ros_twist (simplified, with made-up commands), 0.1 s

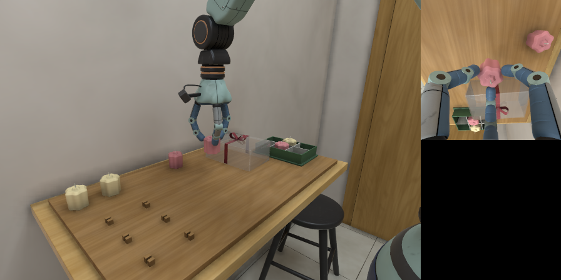R 451 -11 897, 1 0 -100, 88 -48 1, 39, tips 0 -29 146, 24 14 147, -23 13 146. Base. Camera -7 412 1086, 71 -64 -30, -67 -74 0

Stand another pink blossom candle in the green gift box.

twist: {linear: {x: 0.003, y: -0.091, z: 0.120}, angular: {x: 0.00, y: -0.01, z: -0.08}}
gripper: {position: 0.025}
thumb: {thumb_x: 0.000, thumb_y: 0.000, thumb_z: 0.000}
index: {index_x: 0.000, index_y: 0.000, index_z: 0.000}
middle: {middle_x: 0.000, middle_y: 0.000, middle_z: 0.000}
cmd_vel: {linear: {x: 0.000, y: 0.000}, angular: {z: 0.00}}
